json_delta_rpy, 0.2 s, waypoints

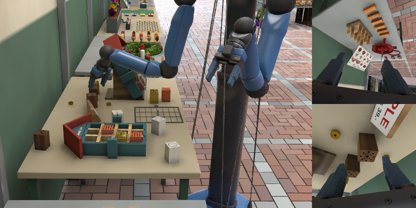R 174 -666 138, -16 -43 -89, 95 -32 -2, 71. L 555 132 406, 69 -12 -71, 17 99 0, 72. Base. Camera 1761 509 797, -83 -43 -36, -46 89 2

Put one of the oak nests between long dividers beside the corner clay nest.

{"right": {"position": {"x": -72.5, "y": -74.6, "z": -4.5}, "rotation": {"roll": -2.8, "pitch": 0.1, "yaw": -27.7}}, "left": {"position": {"x": 0.0, "y": -0.1, "z": 0.0}, "rotation": {"roll": 0.2, "pitch": 0.3, "yaw": -0.1}}, "base": {"forward": -0.2, "left": 0.0, "turn_left": 0.0}}
